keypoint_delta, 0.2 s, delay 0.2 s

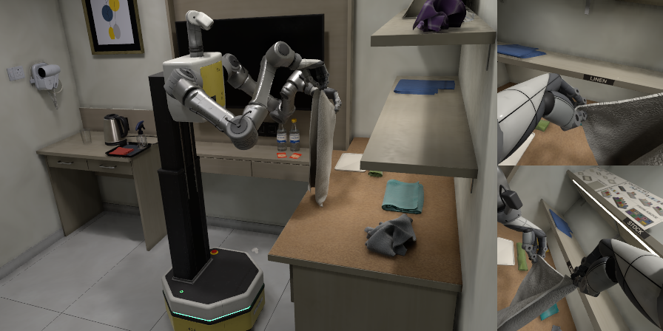R 271 366 1771, 42 91 -3, 83 -37 42, 0, tips 18 45 132, 26 53 135, 7 48 133, -11 51 131. L 344 503 1902, 16 71 -69, -99 13 -11, 0, tips 18 -46 132, 28 -59 135, 7 -56 134, -11 -53 132. Base. Camera 887, -2 36 93, 100 7 0

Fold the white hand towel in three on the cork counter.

R497505507497500494494503501t502524488i493481490m499494497r500501500 L499470514500520525500518522t503475488i494516493m499507497r500499500 B500500500
